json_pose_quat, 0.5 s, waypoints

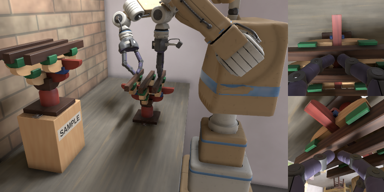R 400 13 221, -35 35 -87, -71 -70 0, 3, tips 0 -10 146, 0 10 146. L 291 16 221, 0 0 -100, 0 100 0, 3, tips 0 10 146, 0 -10 147. Base. Camera 160 937 487, 20 -91 -37, -98 -22 1
{"right": {"position": [0.400, 0.013, 0.221], "rotation": [0.098, -0.891, 0.373, 0.239], "gripper": 0.003, "thumb": [0.000, -0.010, 0.146], "index": [0.000, 0.010, 0.146]}, "left": {"position": [0.291, 0.016, 0.221], "rotation": [0.001, -0.002, -1.000, 0.000], "gripper": 0.003, "thumb": [0.000, 0.010, 0.146], "index": [0.000, -0.010, 0.147]}, "base": [0.000, 0.000, 0.000]}

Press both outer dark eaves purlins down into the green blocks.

{"right": {"position": [0.398, 0.012, 0.199], "index": [0.000, 0.010, 0.147]}, "left": {"position": [0.290, 0.015, 0.200], "rotation": [0.000, -0.003, -1.000, -0.001], "gripper": 0.004}}
